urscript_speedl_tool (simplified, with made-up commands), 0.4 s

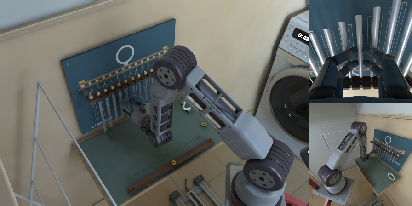R -127 952 958, -57 0 82, -82 -1 -57, 9, tips 19 -13 145, 18 12 145, -18 12 145, -18 -12 145. Base. Camera 1165, -1 71 70, 100 1 0

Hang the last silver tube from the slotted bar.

speedl(in_tool([0.013, -0.001, -0.073, -0.02, 0.11, 0.04]), a=5)
rq_move(227)
set_thumb([0.000, -0.014, 0.001])
set_index([0.000, 0.018, 0.004])
set_middle([0.000, 0.022, 0.003])
set_ring([0.000, -0.020, 0.003])
set_base([0.000, 0.000, 0.000])
